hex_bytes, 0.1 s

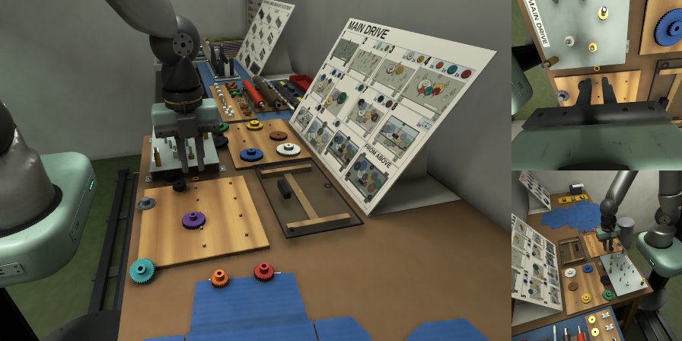R -127 310 527, 0 100 0, 97 0 23, 19. Base. Camera 362, -1 53 85, 100 2 0

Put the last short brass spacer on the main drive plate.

800800800800800800D45800800800
